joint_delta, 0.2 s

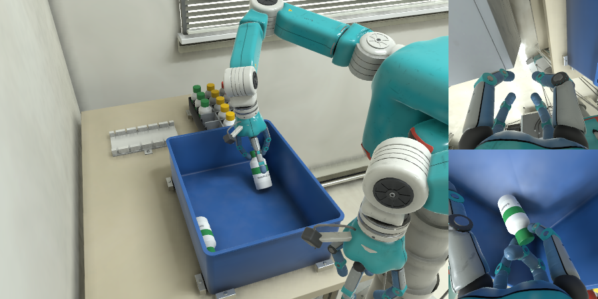R joints 82 86 -85 119 -73 77 -22, 358 -334 98, -18 11 -98, -37 -93 -3, 72, tips 0 -103 102, 19 0 128, 0 -17 79, -18 0 126. L joints 116 45 -101 89 -61 77 -15, 482 123 200, -1 1 -100, 27 -96 -1, 43, tips 0 28 123, 28 0 123, 0 -28 123, -28 0 123. Torso joints 389. Base. Camera 818 296 693, -40 -69 -60, -86 50 -1

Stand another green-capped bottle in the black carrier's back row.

R521511497536467497561501t500500500i492500498m500500500r507500498 L500500500501500499500499t500500500i500500500m500500500r500500500 B500500500
